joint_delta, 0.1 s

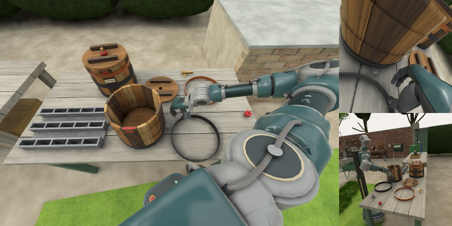R joints 74 85 -108 124 54 -34 24, 383 -267 47, -9 -5 -99, 86 50 -10, 29, tips 15 24 124, 24 69 125, 6 69 126, -10 41 66, -21 39 60. Torso joints 693. Base. Head -31 58. Camera 111 -41 630, 45 -27 -85, -52 -85 0

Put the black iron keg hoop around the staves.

R484506513545384439696501t500500500i500500500m500500500r500500500l500500500 B500500500
